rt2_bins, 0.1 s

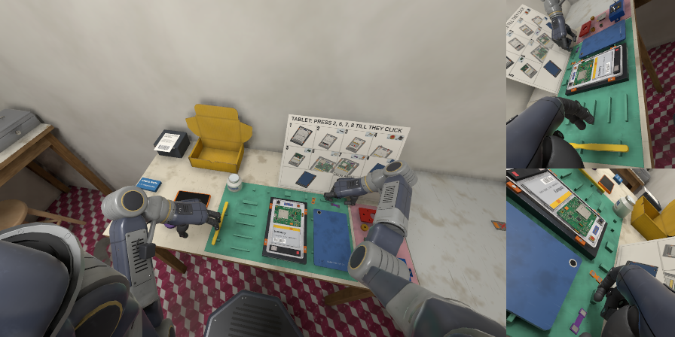R 532 -243 25, 5 0 -100, 5 100 0, 26, tips 16 18 107, 16 75 107, 7 44 74, -10 40 66, -21 39 59. L 300 210 122, 0 0 -100, -49 87 -1, 78, tips 15 0 124, 24 -93 125, 6 -93 125, -10 -40 66, -21 -39 60. Base. Camera 108 14 696, 62 11 -78, 18 -98 0

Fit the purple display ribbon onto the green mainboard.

0 128 128 125 128 128 128 186 128 128 128 128 128 128 128 128 128 128 128 128 128 128 128 128 128 128 128 128 128 47 128 128 128 128 128 128 128 128 128 128 128 128 128 128 128 128 128 128
